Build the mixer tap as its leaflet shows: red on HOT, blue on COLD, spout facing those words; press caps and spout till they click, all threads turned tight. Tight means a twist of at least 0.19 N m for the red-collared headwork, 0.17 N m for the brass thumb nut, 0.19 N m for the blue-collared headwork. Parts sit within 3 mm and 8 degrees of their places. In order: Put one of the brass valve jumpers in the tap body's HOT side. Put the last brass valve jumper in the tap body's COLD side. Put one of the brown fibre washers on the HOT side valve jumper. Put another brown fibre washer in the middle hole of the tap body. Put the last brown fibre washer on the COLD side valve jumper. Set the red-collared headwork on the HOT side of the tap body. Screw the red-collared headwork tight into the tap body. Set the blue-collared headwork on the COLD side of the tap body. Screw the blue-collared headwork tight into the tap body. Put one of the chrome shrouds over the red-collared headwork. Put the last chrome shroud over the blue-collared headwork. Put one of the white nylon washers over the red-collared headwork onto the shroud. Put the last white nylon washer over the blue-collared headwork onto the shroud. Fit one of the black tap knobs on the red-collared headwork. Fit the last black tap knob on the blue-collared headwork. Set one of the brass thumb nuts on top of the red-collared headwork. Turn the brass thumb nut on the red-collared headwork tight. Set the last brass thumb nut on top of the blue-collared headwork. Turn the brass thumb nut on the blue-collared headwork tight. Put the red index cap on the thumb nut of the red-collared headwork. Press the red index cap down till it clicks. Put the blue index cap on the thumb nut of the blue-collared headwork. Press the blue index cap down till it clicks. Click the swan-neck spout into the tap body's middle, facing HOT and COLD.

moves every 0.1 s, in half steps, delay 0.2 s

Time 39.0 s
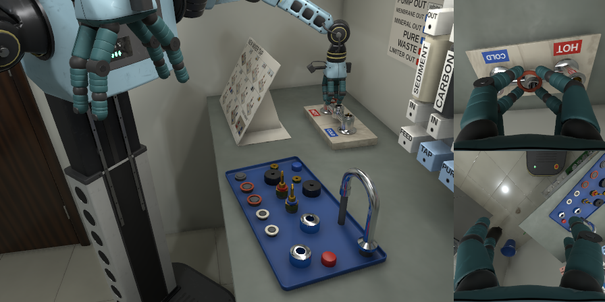C531 R469536353500600500561500580112t519434631i519566631m481566631r481434631e394477337 L582619527499600499498501600016t519516630i519484631m481484630r481517630e517524536

L510514584502492499500
hold
L500504521
hold
hold
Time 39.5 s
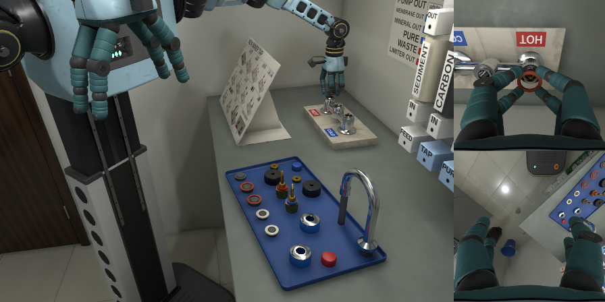C531 R469536353500600500561500580112t519434631i519566631m481566631r481434631e394477337 L586621546499600499488501599016t519516630i519484631m481484630r481517630e520528533

hold
hold
hold
L496498499
L494498498
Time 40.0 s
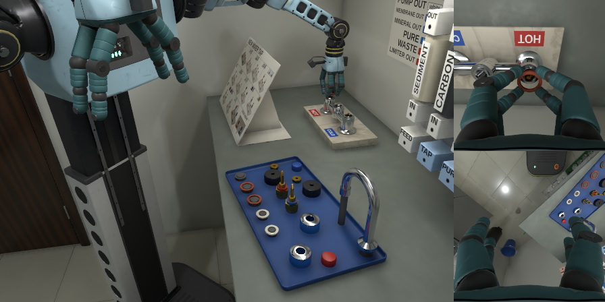C531 R469536353500600500561500580112t519434631i519566631m481566631r481434631e394477337 L586621547500600500488500599016t519516630i519484631m481484630r481517630e521528533

L494498498
hold
hold
hold
L497508497
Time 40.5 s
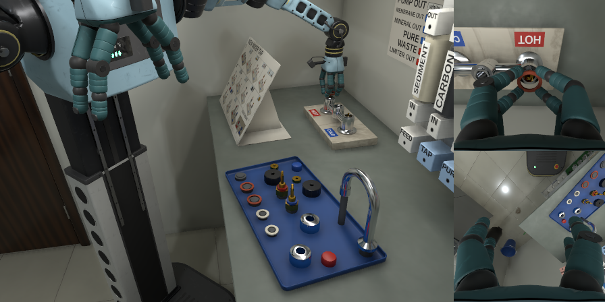C531 R469536353500600500561500580112t519434631i519566631m481566631r481434631e394477337 L585621547500600500488500599016t519516630i519484631m481484630r481517630e520528533

L495518496
L494524498501500498500
L494522498
hold
L496506499
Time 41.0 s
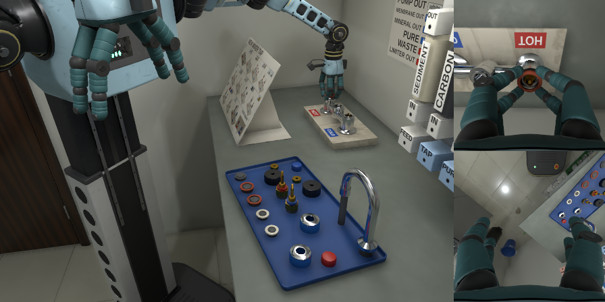C531 R469536353500600500561500580112t519434631i519566631m481566631r481434631e394477337 L585624546500600500488500599016t519516630i519484631m481484630r481517630e521529532

Lt499497500i501507498m501506498r501493498
Lt499498500i501506498m501505499r501494499
Lt499497499i501507497m501506498r501494498
Lt500495499i501508498m501507498r501492498
Lt500496499i501506498m501506498r501494498
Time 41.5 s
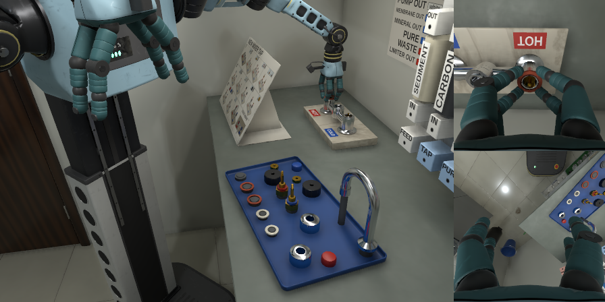C531 R469536353500600500561500580112t519434631i519566631m481566631r481434631e394477337 L585625546500600500488500599017t519517631i519484631m481484630r481517630e521529532

Lt500499500i500502500m500502500r500498500
Lt500502500i500499500m500499500r500501500
Lt500504500i500497500m500496500r500503500
Lt500505500i500495500m500495500r500505500
Lt500508500i500491500m500491500r500509500
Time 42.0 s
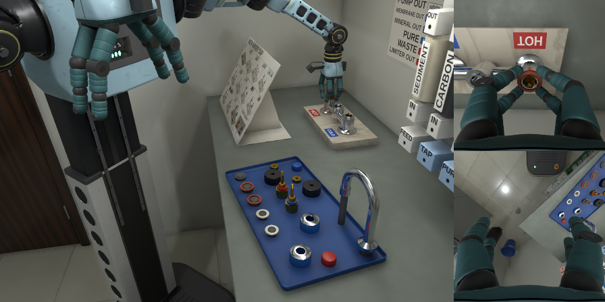C531 R469536353500600500561500580112t519434631i519566631m481566631r481434631e394477337 L585625546500600500488500599019t519518631i519483631m481483631r481518631e521530532

Lt500506500m500493500
Lt500503500r500504500
Li500498500
hold
hold
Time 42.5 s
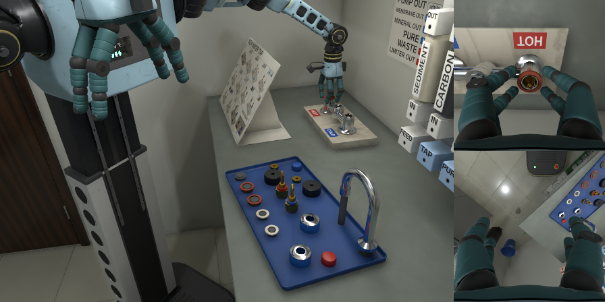C531 R469536353500600500561500580112t519434631i519566631m481566631r481434631e394477337 L585625546500600500488500599035t519526631i519474631m481474631r481527631e521530532

L494472490500516500500
L490450476500538500500
L481444455500576500500
L471454434500608500500
L464470420500632500500
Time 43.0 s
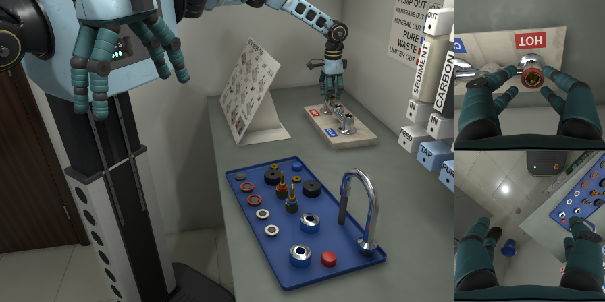C531 R469536353500600500561500580112t519434631i519566631m481566631r481434631e394477337 L585621544500600500499500600035t519526631i519474631m481474631r481527631e520528533

L459482410500642500500
L455490407499646502500
L452494404499646502500
L447496400498648501500
L441500399498648501500e487494509
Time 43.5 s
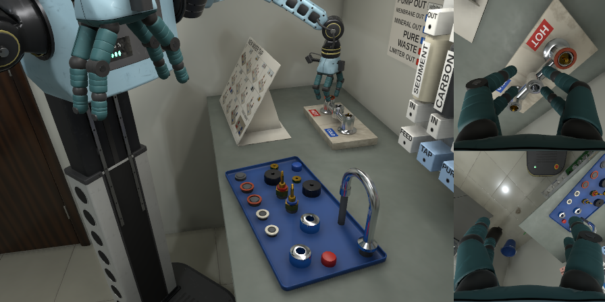C531 R469536353500600500561500580112t519434631i519566631m481566631r481434631e394477337 L578617529500600501577500564035t519526631i519474631m481474631r481527631e514521538

L436502393498648501500e490500508
L431506390498646499500
L423508381500646500500
L412512374500644500500
L402514365499638502500
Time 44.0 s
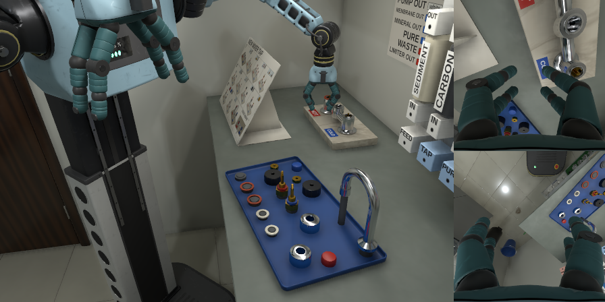C531 R469536353500600500561500580112t519434631i519566631m481566631r481434631e394477337 L567617508500600500595500470035t519526631i519474631m481474631r481527631e511520540

L393516360499624502500
L386518358498598501500
L381522361498570501500
L376524364498542501500
L373526367
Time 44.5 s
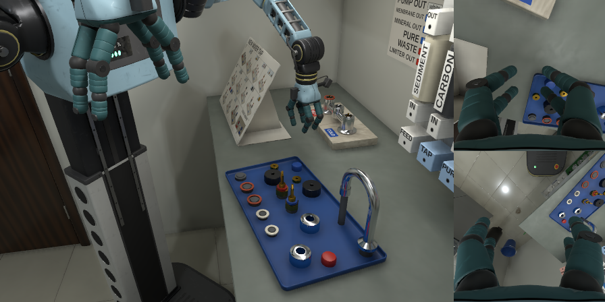C531 R469536353500600500561500580112t519434631i519566631m481566631r481434631e394477337 L548620481500600501540501408035t519526631i519474631m481474631r481527631e515522537

L368528370
L366532376e558588410
L366534384e553592398
L370536393
L387538415
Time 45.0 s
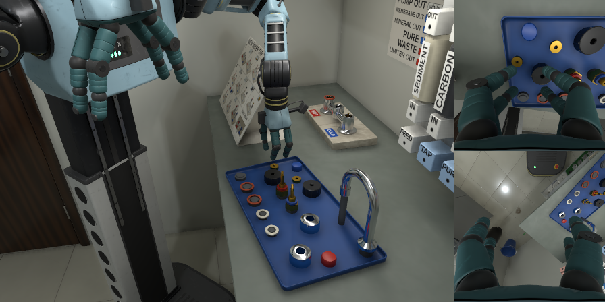C531 R469536353500600500561500580112t519434631i519566631m481566631r481434631e394477337 L523626456500600501528501404035t519526631i519474631m481474631r481527631e526535525

L408536435
L440528461
hold
hold
hold
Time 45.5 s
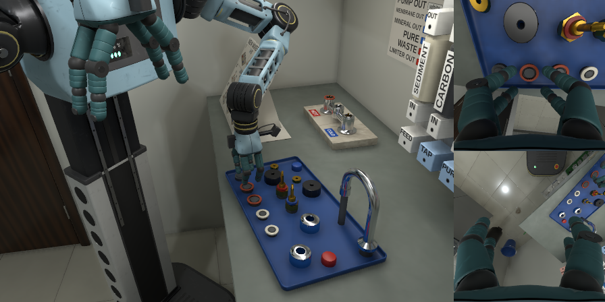C531 R469536352500600500561500580112t519434631i519566631m481566631r481434631e394477338 L504633441500600500528501404035t519526631i519474631m481474631r481527631e532551508

hold
hold
hold
hold
L499498502
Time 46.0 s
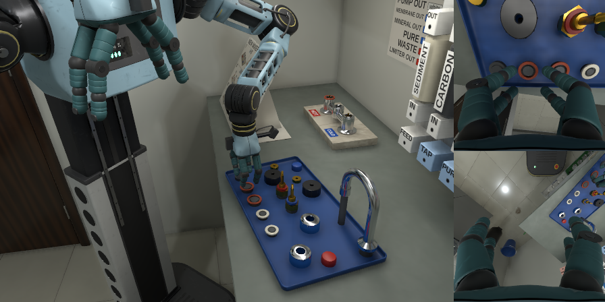C531 R469536353500600500561500580112t519434631i519566631m481566631r481434631e394477337 L504634440499600500528500404035t519526631i519474631m481474631r481527631e532553506

L501500504
hold
hold
hold
hold
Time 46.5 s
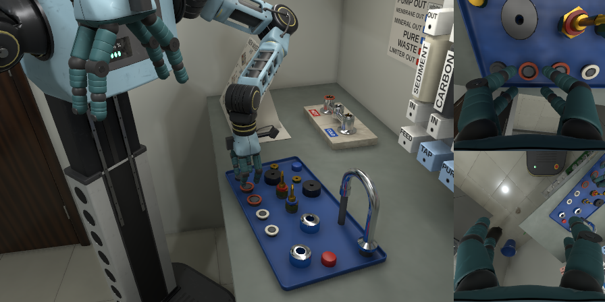C531 R469536353500600500561500580112t519434631i519566631m481566631r481434631e394477337 L504634441499600500528500404035t519526631i519474631m481474631r481527631e532552507

L498516501501500498500
L497532503
L497542503
L497538503
L499530502
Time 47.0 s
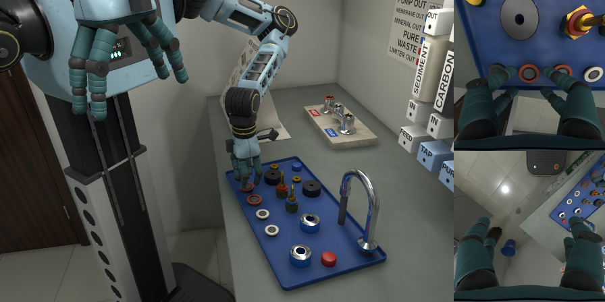C531 R469536353500600500561500580112t519434631i519566631m481566631r481434631e394477337 L504637441500600500528500404035t519526631i519474631m481474631r481527631e531553506

L499522502
L500514500
hold
hold
L498500501
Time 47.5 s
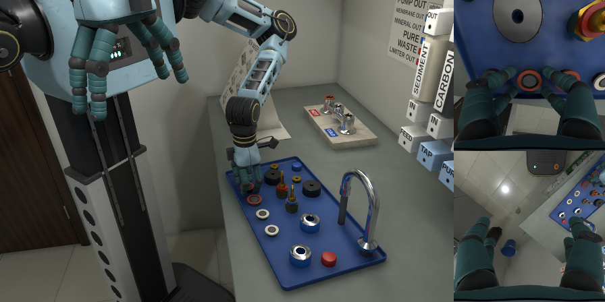C531 R469536353500600500561500580112t519434631i519566631m481566631r481434631e394477337 L504642441500600500528500404035t519526631i519474631m481474631r481527631e531556505

hold
hold
Lt500488500i500512500m500511500r500489500
hold
Lt500490500i500511500m500511500r500489500
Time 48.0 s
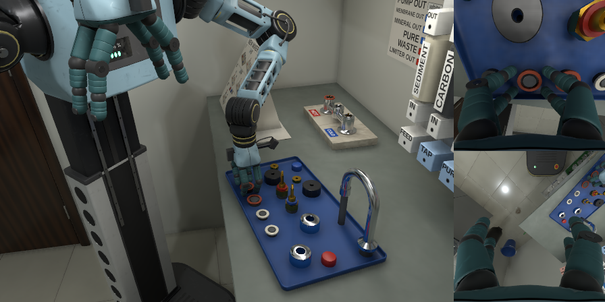C531 R469536353500600500561500580112t519434631i519566631m481566631r481434631e394477337 L504642441500600500528500404035t519525631i519474631m481474631r481526631e530556505

Lt500498500m500501500r500496500
Lt500498499i500504499m500503499r500498499
Lt500494497i500508496m500508497r500493497
Lt500493497i500510495m500510496r500491496
Li500510496
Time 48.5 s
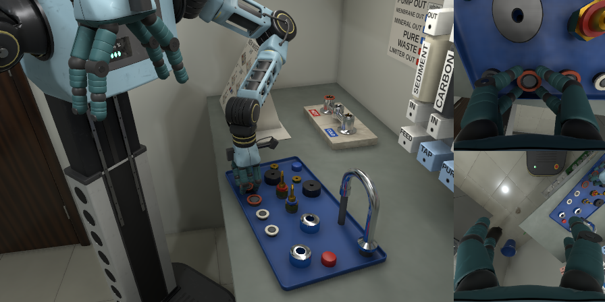C531 R469536353500600500561500580112t519434631i519566631m481566631r481434631e394477337 L504642441500600500528500404017t519516631i519483632m481482631r481518631e530556505

L499488502m500509497
L503470505i500509497
L519450520
L545436548
L572434576
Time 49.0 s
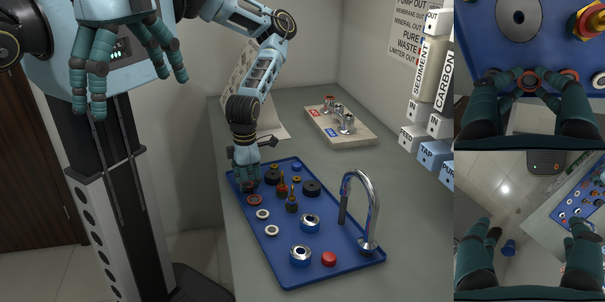C531 R469536352500600500561500580112t519434631i519566631m481566631r481434631e394477337 L504640441500600500528500404014t519515630i519484631m481483630r481517630e531555506

L595438599
L608446611500498500500
L613454616
L616462619501484498500
L616466619501462498500
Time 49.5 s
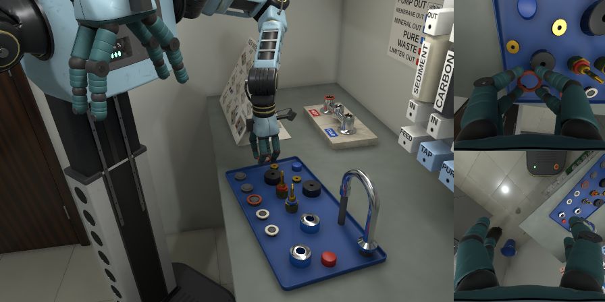C531 R469536353500600500561500580112t519434631i519566631m481566631r481434631e394477337 L520628457500600500528500404014t519515630i519484631m481483630r481517630e528539522

L616470619501434498500
L615472617501406498500
L610476613501384498500
L602480605502370501500e473480522
L594484596502366501500
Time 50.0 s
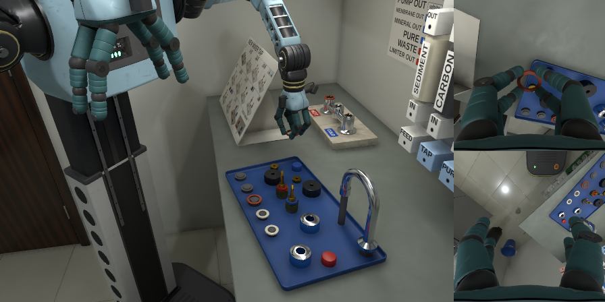C531 R469536353500600500561500580112t519434631i519566631m481566631r481434631e394477337 L543622480500600500560500420014t519515630i519484631m481483630r481517630e516524536

L586486588502364501500
L579488582502364499500
L576488579502362499500
L573490574501362498500
L569492573501362498500
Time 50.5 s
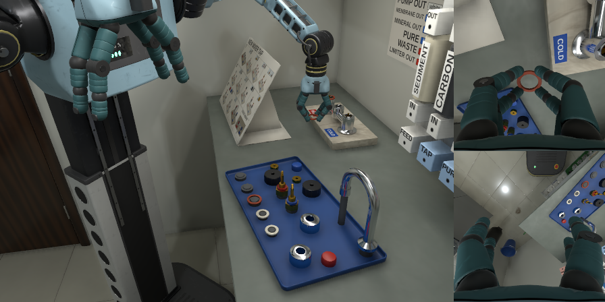C531 R469536353500600500561500580112t519434631i519566631m481566631r481434631e394477337 L561619499499600500600501499014t519515630i519484631m481483630r481517630e513521539

L568494571501364498500
L566494570502364499500
L566496568502364499500
L568498569502364499500
L565504566501376498500
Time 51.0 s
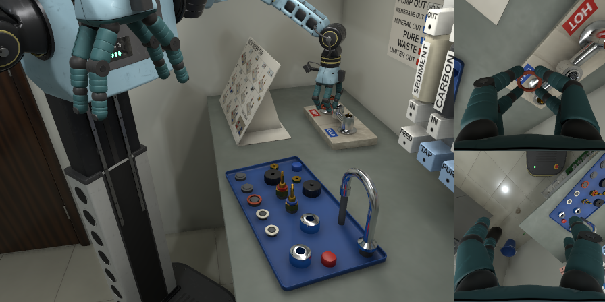C531 R469536353500600500561500580112t519434631i519566631m481566631r481434631e394477337 L575618513499600500560501580014t519515630i519484631m481483630r481517630e515522538

L560512562501398498500
L546514550501428498500
hold
hold
hold
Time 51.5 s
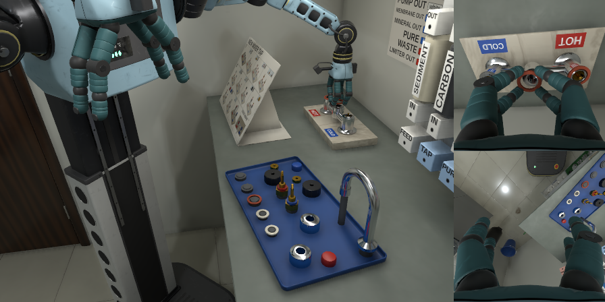C531 R469536353500600500561500580112t519434631i519566631m481566631r481434631e394477337 L587620525499600499492501600014t519515630i519484631m481483630r481517630e520527533

hold
hold
L498498499500500500500
hold
hold
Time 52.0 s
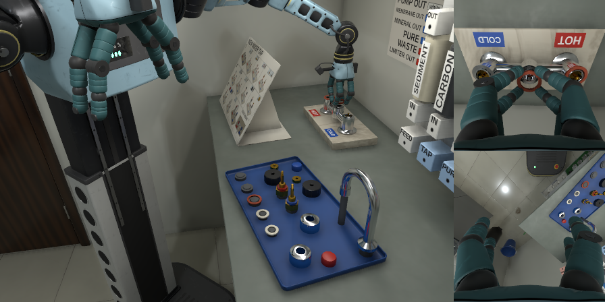C531 R469536353500600500561500580112t519434631i519566631m481566631r481434631e394477337 L588620526500600500488500599014t519515630i519484631m481483630r481517630e521528532

hold
hold
hold
L496496499
hold
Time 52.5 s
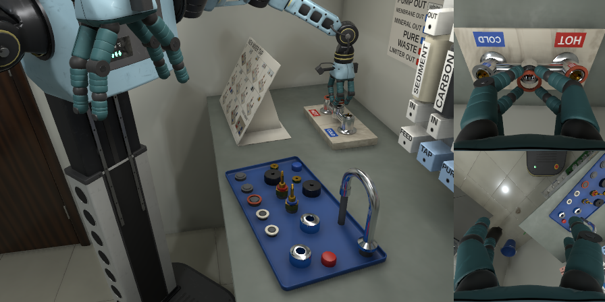C531 R469536353500600500561500580112t519434631i519566631m481566631r481434631e394477337 L588621526499600500488500599014t519515630i519484631m481483630r481517630e521528532

hold
hold
L496510499
L496520501501500498500
L496526501
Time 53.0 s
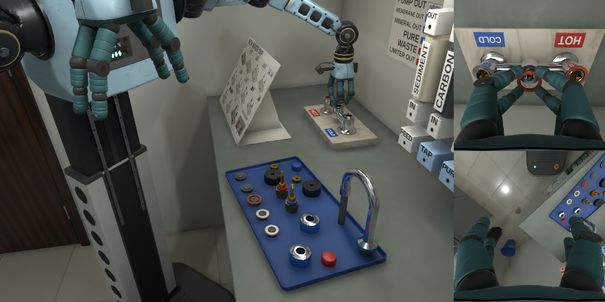C531 R469536353500600500561500580112t519434631i519566631m481566631r481434631e394477337 L588620526499600500488500599014t519515630i519484631m481483630r481517630e521528532

L498522501
L496514499
hold
L496502499
hold
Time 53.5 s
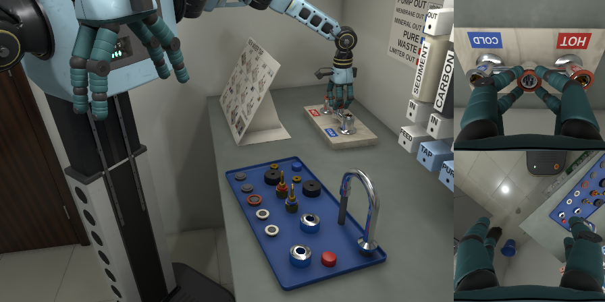C531 R469536353500600500561500580112t519434631i519566631m481566631r481434631e394477337 L588625526500600500488500599014t519515630i519484631m481483630r481517630e522529531

hold
hold
L498498499t500498500i501504499m501504499r501496499
Lt500501500i500499500m500499500r500501500
Lt500502500i500498500m500498500r500502500
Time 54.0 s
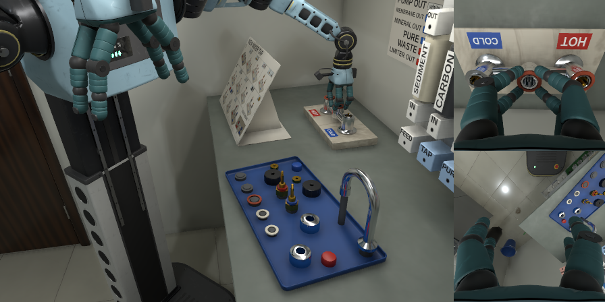C531 R469536353500600500561500580112t519434631i519566631m481566631r481434631e394477337 L587625526500600500488500599014t519515630i519484631m481483630r481517630e522529531

Lt500504500i500496500m500496500r500504500
Lt500509500i500492500m500492500r500508500
Lt500510500i500491500m500491500r500509500
Lt499506500i500494500m500495500r500505500
hold
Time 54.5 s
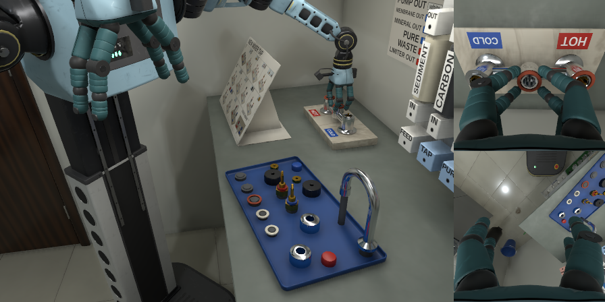C531 R469536353500600500561500580112t519434631i519566631m481566631r481434631e394477337 L588625526500600500488500599028t519522631i519478631m481477631r481523631e522529531

hold
hold
L492478492500518500500
L484458483500540500500
L470450467500574500500
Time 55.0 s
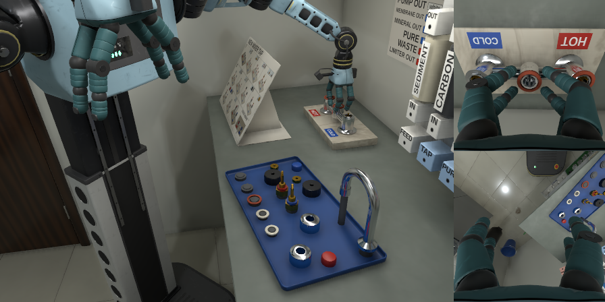C531 R469536353500600500561500580112t519434631i519566631m481566631r481434631e394477337 L587625526500600500488500599036t518526631i519474631m481474631r481527631e522529531

L458456451500604500500
L448468440500624500500
Re500500500 L444474433500634500500e473482522
L441478430500638500500
L439480427499638502500
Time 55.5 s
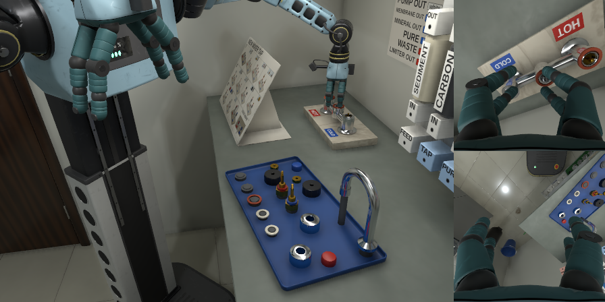C531 R469536353500600500561500580112t519434631i519566631m481566631r481434631e394477337 L581617518500600500544499590036t518526631i519474631m481474631r481527631e518524535

L436482424499638502500
L435482422499638502500
L432482417499638502500
L426484413499638502500
L422486408499638502500
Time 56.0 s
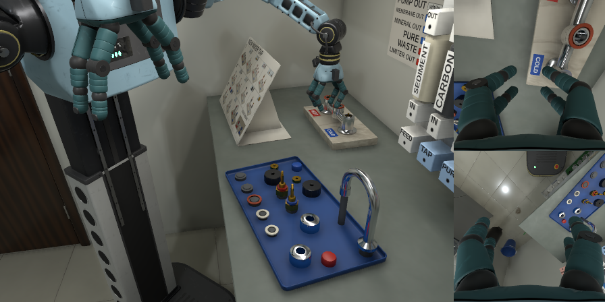C531 R469536353500600500561500580112t519434631i519566631m481566631r481434631e394477338 L570614504500600501598500517036t518526631i519474631m481474631r481527631e513521538

L416488400498638501500
L408488389498636501500
L401490379498630501500
L395492371500612500500
L390496366500590500500
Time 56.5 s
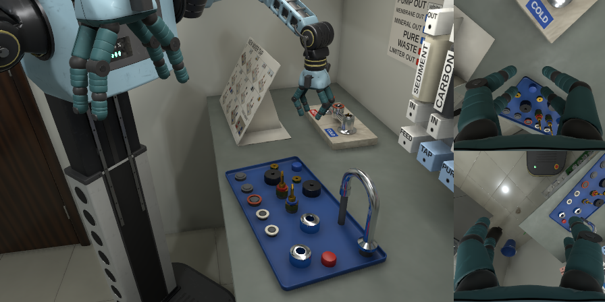C531 R469536353500600500561500580112t519434631i519566631m481566631r481434631e394477338 L554611485500600500572500431036t518526631i519474631m481474631r481527631e513520538

L388502365500560500500
L388508365498536501500e569560430
L389514368e570572412
L391520368e572576391
L393534371
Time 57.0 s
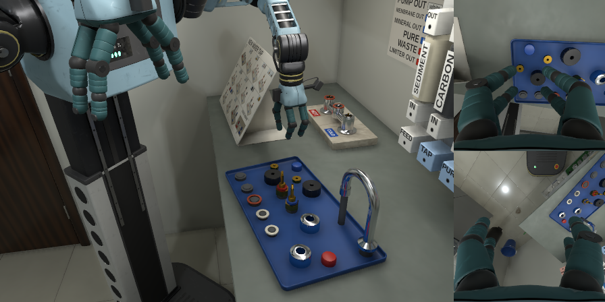C531 R469536353500600500561500580112t519434631i519566631m481566631r481434631e394477338 L533612458500600500529500404036t518526631i519474631m481474631r481527631e523528531

L396548374
L405568386
L417582402
L438588431
L460584458
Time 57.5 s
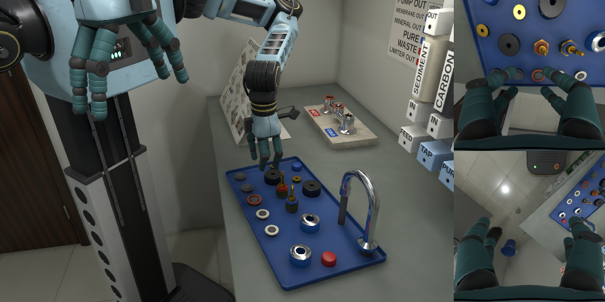C531 R469536352500600500561500580112t519434631i519566631m481566631r481434631e394477338 L514621434500600500528500404036t518526631i519474631m481474631r481527631e535545507

L478560481
L491534493
hold
hold
hold
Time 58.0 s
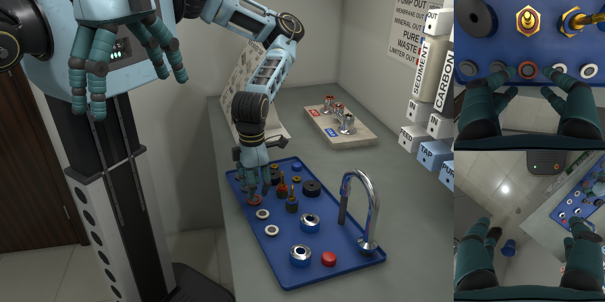C531 R469536353500600500561500580112t519434631i519566631m481566631r481434631e394478338 L508633426500600500528500404036t518526631i519474631m481474631r481527631e534556494

hold
hold
hold
L499500502
L501502504
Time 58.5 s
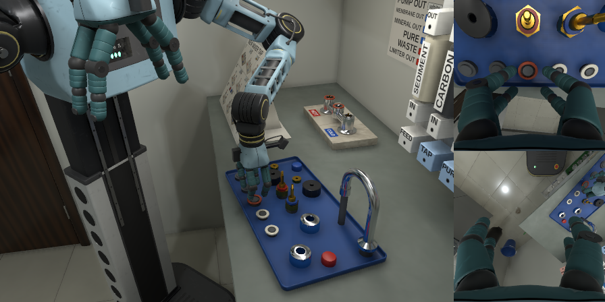C531 R469536352500600500561500580112t519434631i519566631m481566631r481434631e394478338 L508634426500600500528500404036t518526631i519474631m481474631r481527631e534556494

hold
hold
hold
hold
L498516501
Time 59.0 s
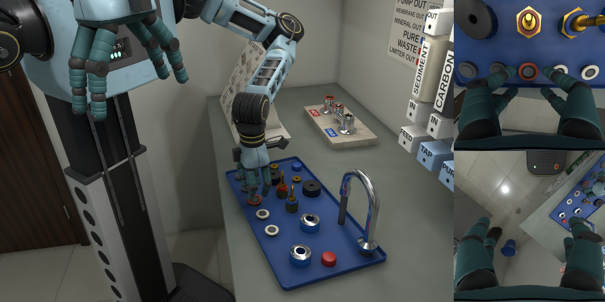C531 R469536352500600500561500580112t519434631i519566631m481566631r481434631e394478338 L508634426500600500528500404036t518526631i519474631m481474631r481527631e534556495

L497532503
L497540503
L497538503501500498500
L499530502
L498522501
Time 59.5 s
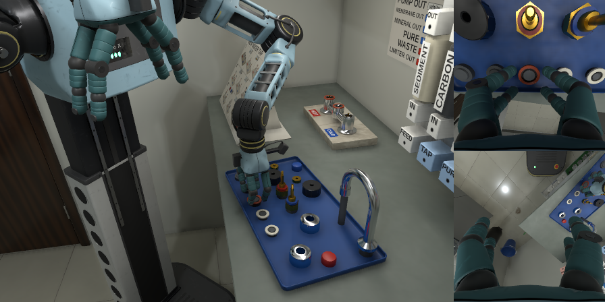C531 R469536352500600500561500580112t519434631i519566631m481566631r481434631e394478338 L508638427500600500528500404036t518526631i519474631m481474631r481527631e533557494

L499514502
hold
hold
hold
hold
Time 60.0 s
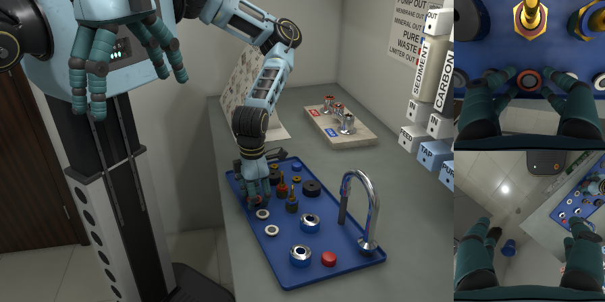C531 R469536352500600500561500580112t519434631i519566631m481566631r481434631e394478338 L508642427500600500528500404036t518526631i519474631m481474631r481527631e532559493

Lt500489500i500512500m500511500r500489500
hold
Lt500489500i500511500m500511500r500489500
Lt500498499i500503499m500503499r500497499
Lt500497498i500507497m500506498r500494498
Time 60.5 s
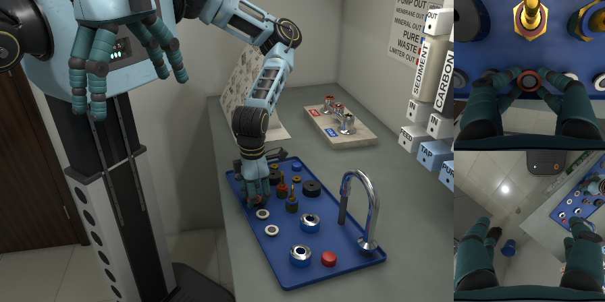C531 R469536352500600500561500580112t519434631i519566631m481566631r481434631e394478338 L508642427500600500528500404019t518517631i519482631m481481631r481519631e532559493

Lt500496498i500509496m500508497r500492497
L498486501i500508497m500508497r500493497
L499466502500498500500
L506438508500478500500
L519412522500444500500e512460539
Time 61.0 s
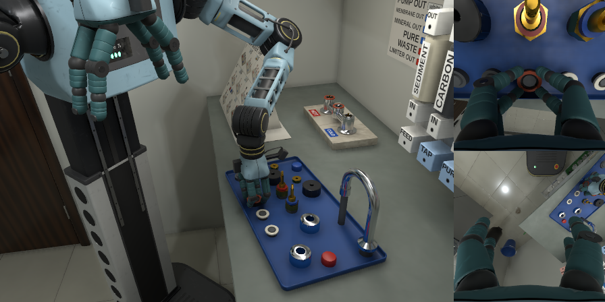C531 R469536352500600500561500580112t519434631i519566631m481566631r481434631e394478338 L508641427500600500528500404016t518517630i519484630m481483630r481517630e532559494

L534404534500408500500m500506498
L545412546500380500500
L552430554500366500500
L555444557500358500500
L560456560502356501500
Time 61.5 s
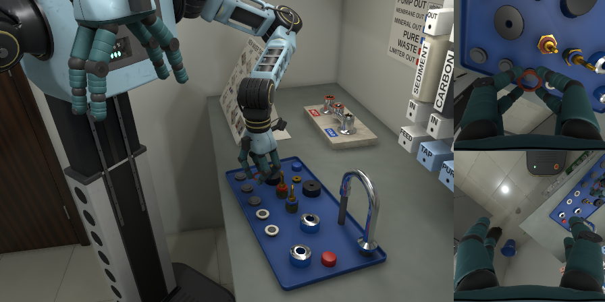C531 R469537352500600500561500580112t519434631i519566631m481566631r481434631e394477337 L513626432500600500569499428016t518517630i519484630m481483630r481517630e534552501

L562462561502356501500
L565468564502356501500
L569472567500358500500
L571476572500358500500
L577480575500358500500
